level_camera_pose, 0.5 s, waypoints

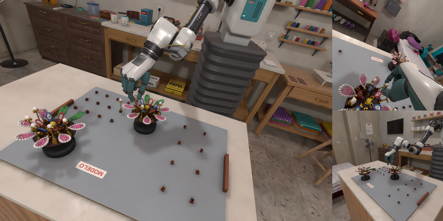R -50 319 470, -2 100 -4, -68 -4 -74, 4, tips 16 33 125, 16 60 126, 7 44 70, -10 41 63, -22 40 57. Base. Camera 475, 10 60 79, 99 -16 0
R487580368498600496432496426004t500500500i500500500m500500500r500500500l500500500 B500500500

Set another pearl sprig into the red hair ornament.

R487582367498600497432496426000t500504499i501497499m500500501
